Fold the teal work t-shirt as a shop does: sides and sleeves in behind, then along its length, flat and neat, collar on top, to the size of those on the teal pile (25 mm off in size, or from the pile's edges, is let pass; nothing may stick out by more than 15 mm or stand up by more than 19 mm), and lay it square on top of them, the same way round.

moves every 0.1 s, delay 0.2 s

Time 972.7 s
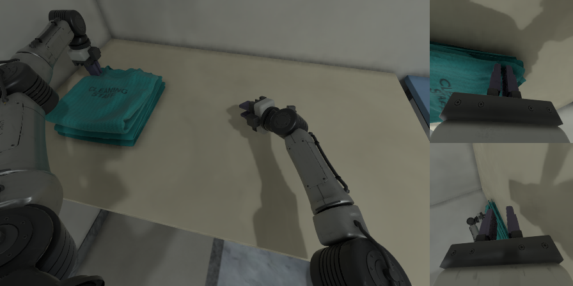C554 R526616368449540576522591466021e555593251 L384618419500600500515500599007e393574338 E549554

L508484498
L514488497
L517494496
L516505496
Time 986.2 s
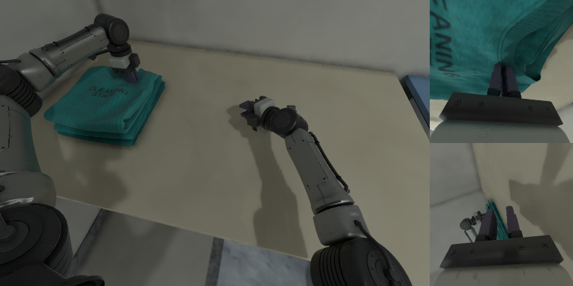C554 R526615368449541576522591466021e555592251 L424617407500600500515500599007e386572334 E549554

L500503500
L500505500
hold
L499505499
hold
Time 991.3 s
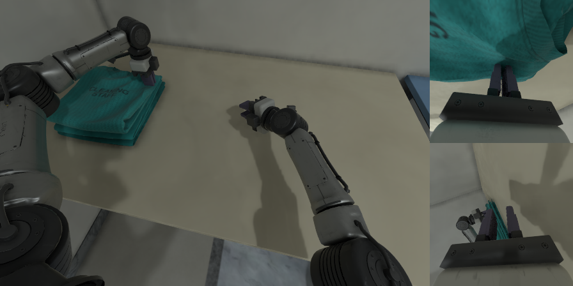C554 R526615368449540576522591466021e555592251 L440618404500600500514500599007e392576338 E549554

L500505499
L500506499
L500506499
L500507499
hold
L500507499
hold
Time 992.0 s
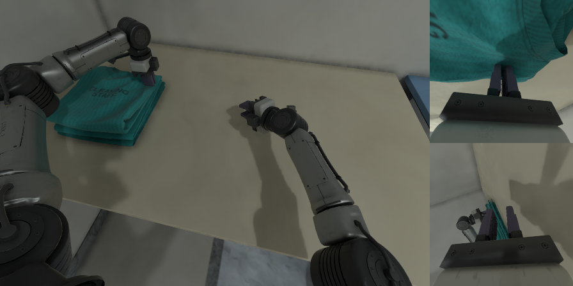C554 R526615368449540576522591466021e555592251 L440618404499600500514500599007e392576338 E549554

hold
L500497500
L499488501
L498483502
L497481505500501499497
L495483510
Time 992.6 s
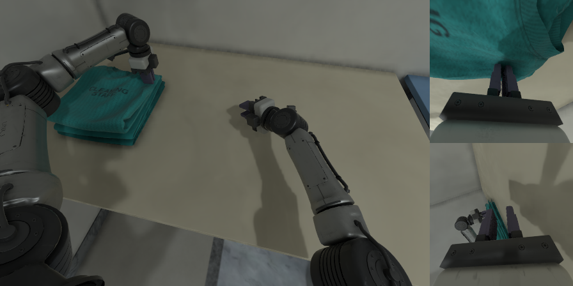C554 R526615368449541576522591466021e555592251 L440615404499600500514500599007e392575338 E549554

L494487514
L492494517
L490499519
L490504519500500500507
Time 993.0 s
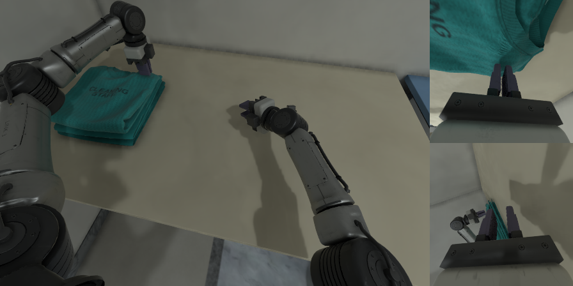C554 R526615368449541576522591466021e555592251 L438609409500600500515500599004e395575339 E549554

L491508518
L494513513
L497517507
L499521502
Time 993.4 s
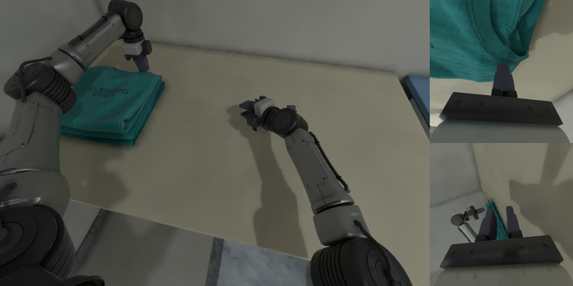C554 R526615368449541576522591466021e555592251 L434611416501600499515500599000e400577342 E549554

L499521500
L500514499
L500505500
L500503500
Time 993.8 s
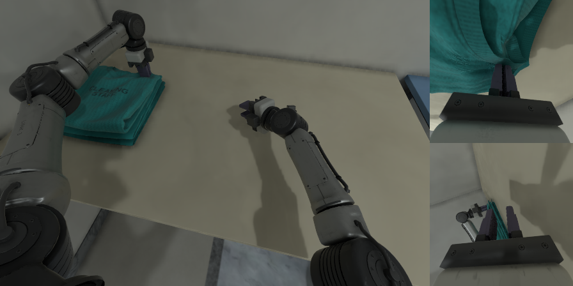C554 R526615368449541576522591466021e555592251 L433619417501600499515500599004e401579343 E549554

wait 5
L500502499
hold
hold
hold
L502503500
L503503501
L504502501
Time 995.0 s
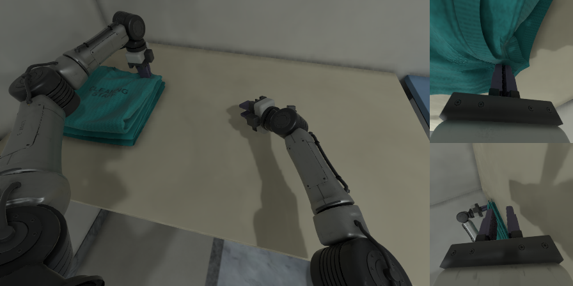C554 R526615368449540576522591466021e555592251 L433619417501600500515500599004e401579342 E549554

L505502501
L506502501
L506502501
L506503500
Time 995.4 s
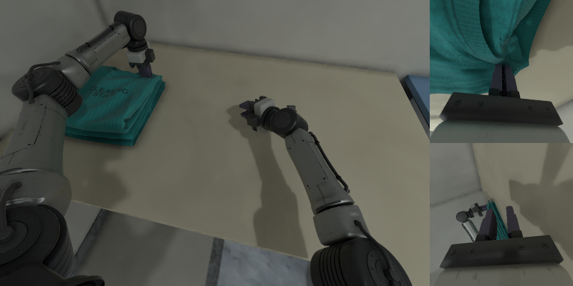C554 R526615368449540576522591466021e556592251 L434619418500600500515500599004e403579343 E549554

L505502500
L504502500
hold
hold
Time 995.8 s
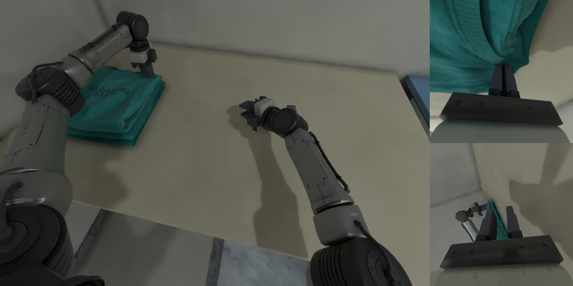C554 R526615368449540576522591466021e556592251 L436619418500600500515500599004e404580343 E549554

hold
L502498499
L502493499
L502487500
L501482500500500500512
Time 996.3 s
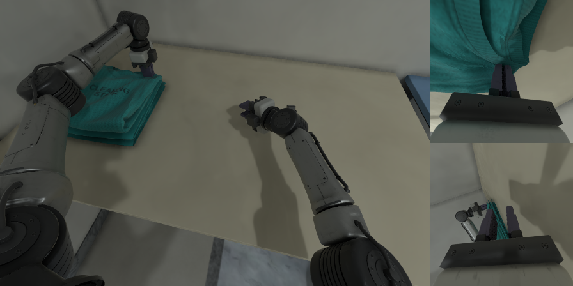C554 R526615368449540576522591466021e556592251 L436619418500600500515500599004e404580343 E549554

L499480500
L496479500500500500533
L491480499
L486481498500500500536
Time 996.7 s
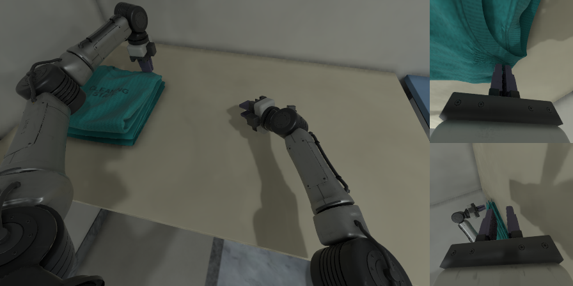C554 R526615368449541576522591466021e555592251 L437612418500600500515500599007e405578344 E549554

L482485497
L481488497500500500526
L484491498
L489494498
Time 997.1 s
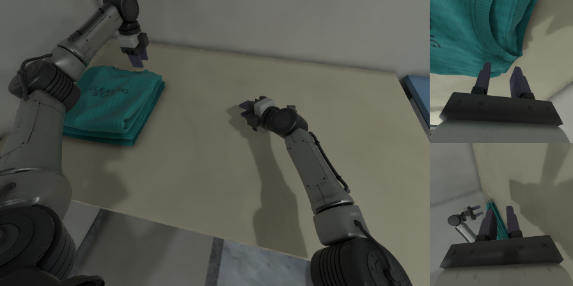C554 R526615368449541576522591466021e555592251 L431605417500600500515500599043e402575343 E549554

L495498499
hold
L499500500
hold
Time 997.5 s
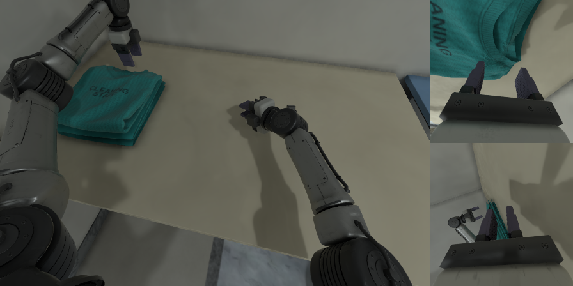C554 R526615368449541576522591466021e555592251 L427602417500600500515500599060e399574342 E549554

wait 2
L499498497500500500503
L496496494500500500508
L493494489
L491493485500500500515
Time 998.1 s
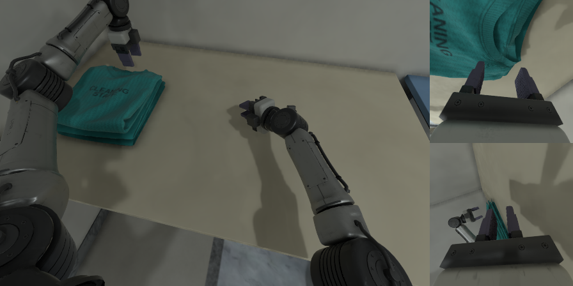C554 R526615368449541576522591466021e555592251 L426602416500600500515500599060e399574342 E549554

L489490482
L487489480500500500513
L487488479
L487488479500500500506
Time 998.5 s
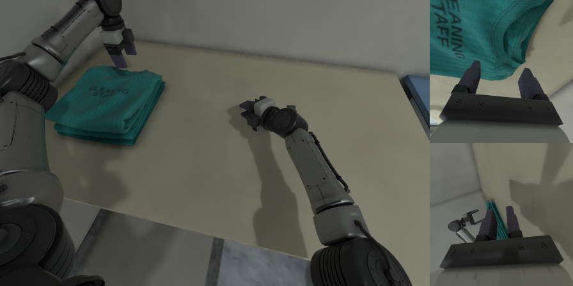C554 R526615368449541576522591466021e555592251 L423599411500600500515500599075e391572338 E549554

L488489480
L489491483
L492493488
L495495492
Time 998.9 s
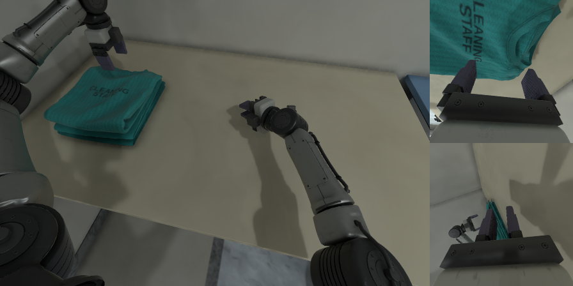C554 R526615368449541576522591466021e555592251 L417594402500600501515499599088e382568331 E549554

L498498496
L499499498500499500503
hold
L500500500
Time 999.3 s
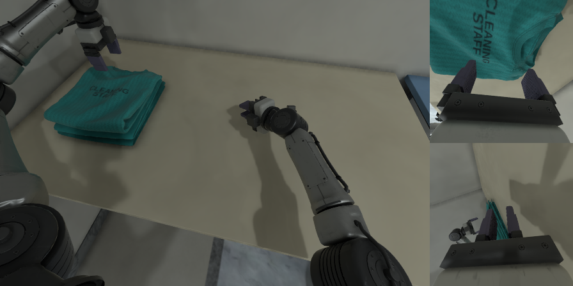C554 R526615368449541576522591466021e555592251 L415592398500600500515500599088e378566328 E549554

hold
hold
hold
hold
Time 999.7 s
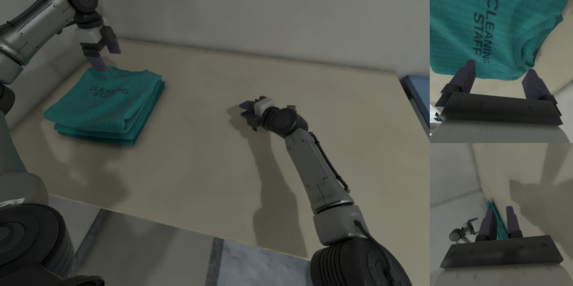C554 R526615368449541576522591466021e555592251 L415592398500600500514500599091e378566328 E549554

L501500495
L501501489
L502501481
L503501474
L504502468e482493481
L505503465
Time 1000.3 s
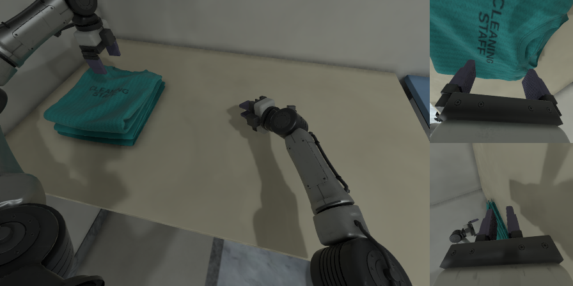C554 R526615368449541576522591466021e555592251 L415592394500600501514500599091e375564325 E549554

L505502463499501500500
L505502463
L505502463
L505502464
